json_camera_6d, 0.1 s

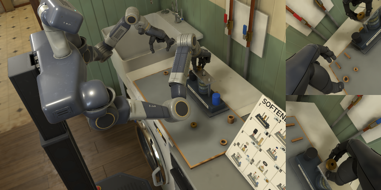R 272 -134 1369, 14 76 63, 63 -56 54, 31, tips 14 25 124, 24 70 125, 6 70 125, -10 40 62, -21 39 56. L 91 -239 1471, 15 75 64, -98 19 0, 60, tips 15 -9 124, 24 -84 125, 7 -85 126, -10 -40 66, -21 -40 59. Base. Camera 1839, -15 -75 -64
{"right": {"position": [0.272, -0.134, 1.369], "rotation": [-0.764, -0.321, 0.560, 0.630, -0.561, 0.537], "gripper": 0.031, "thumb": [0.014, 0.025, 0.124], "index": [0.024, 0.070, 0.125], "middle": [0.006, 0.070, 0.125], "ring": [-0.010, 0.040, 0.062], "little": [-0.021, 0.039, 0.056]}, "left": {"position": [0.091, -0.239, 1.471], "rotation": [0.123, 0.629, -0.767, -0.981, 0.192, 0.001], "gripper": 0.060, "thumb": [0.015, -0.009, 0.124], "index": [0.024, -0.084, 0.125], "middle": [0.007, -0.085, 0.126], "ring": [-0.010, -0.040, 0.066], "little": [-0.021, -0.040, 0.059]}, "base": [0.000, 0.000, 0.000]}

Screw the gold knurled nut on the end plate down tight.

{"right": {"position": [0.272, -0.136, 1.369], "rotation": [-0.968, -0.022, 0.251, 0.204, -0.654, 0.728], "gripper": 0.031, "thumb": [0.014, 0.025, 0.124], "index": [0.024, 0.071, 0.125], "middle": [0.006, 0.070, 0.125], "ring": [-0.010, 0.040, 0.064], "little": [-0.021, 0.039, 0.058]}, "left": {"position": [0.091, -0.240, 1.472], "rotation": [0.123, 0.629, -0.768, -0.981, 0.193, 0.001], "gripper": 0.060, "thumb": [0.015, -0.009, 0.124], "index": [0.024, -0.084, 0.125], "middle": [0.007, -0.084, 0.126], "ring": [-0.010, -0.041, 0.065], "little": [-0.022, -0.040, 0.059]}, "base": [0.000, 0.000, 0.000]}
